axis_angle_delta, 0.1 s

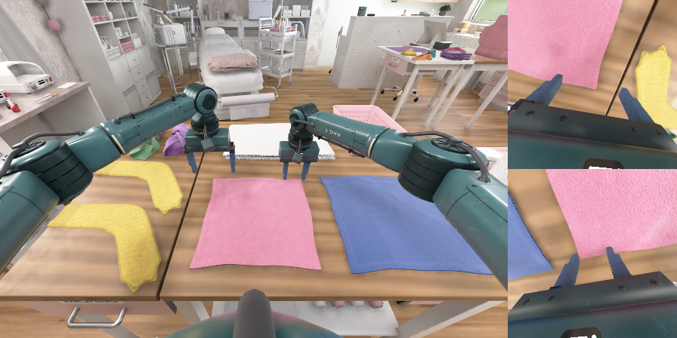R 609 -132 835, 0 -1 -100, 1 100 -1, 50. L 577 120 894, 0 -2 -100, 0 100 -2, 105. Base. Head 0 40. Camera 113 0 1279, 77 0 -64, 0 -100 0

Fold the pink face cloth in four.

right position: 0.0 0.0 -0.1
left position: 2.3 -1.2 -4.0; rotation: 0.00 1.00 0.00 0.5; gripper: 6.5
base: 0.0 0.0 0.0
